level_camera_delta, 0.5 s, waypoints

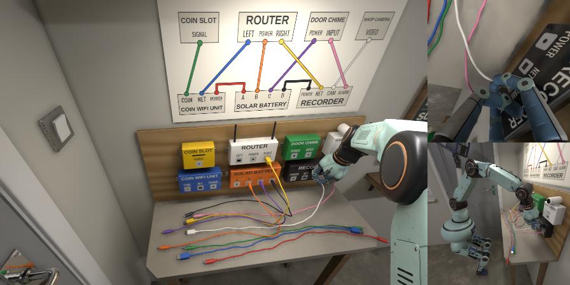R 423 553 551, -4 96 29, -12 -29 95, 15, tips 0 28 100, 7 -7 141, -6 -6 142. Base. Head -8 34. Camera 1428, 0 56 83, 100 0 0

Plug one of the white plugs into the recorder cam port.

R501499489501500500505t500500500i481507491m520507491 B500500500 E500501
